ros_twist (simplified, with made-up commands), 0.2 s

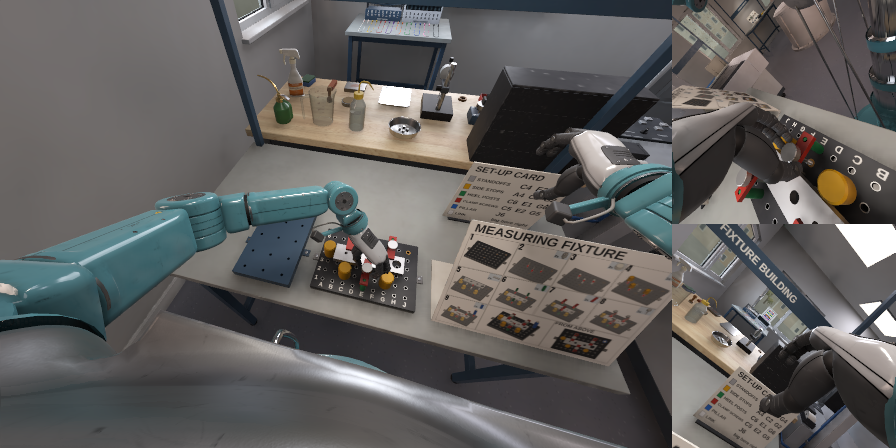R 501 -269 384, 56 0 -83, 83 0 56, 65, tips 15 6 125, 24 87 125, 7 87 126. L 381 5 97, 0 0 -100, 35 94 0, 33, tips 16 -23 124, 24 -71 125, 6 -71 125. Base. Head 14 53. Camera 96 18 661, 58 15 -80, 25 -97 0

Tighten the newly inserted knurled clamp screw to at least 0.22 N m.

right_twist: {linear: {x: 0.000, y: 0.000, z: 0.000}, angular: {x: 0.00, y: 0.00, z: 0.00}}
right_gripper: {position: 0.066}
right_thumb: {thumb_x: 0.000, thumb_y: 0.000, thumb_z: 0.000}
right_index: {index_x: 0.000, index_y: 0.000, index_z: 0.000}
right_middle: {middle_x: 0.000, middle_y: 0.000, middle_z: 0.000}
left_twist: {linear: {x: -0.005, y: 0.003, z: -0.004}, angular: {x: 0.00, y: 0.00, z: 0.00}}
left_gripper: {position: 0.033}
left_thumb: {thumb_x: 0.000, thumb_y: 0.000, thumb_z: 0.000}
left_index: {index_x: 0.000, index_y: 0.000, index_z: 0.000}
left_middle: {middle_x: 0.000, middle_y: 0.000, middle_z: 0.000}
cmd_vel: {linear: {x: 0.000, y: 0.000}, angular: {z: 0.00}}
head: {pan: 0.00, tilt: 0.00}
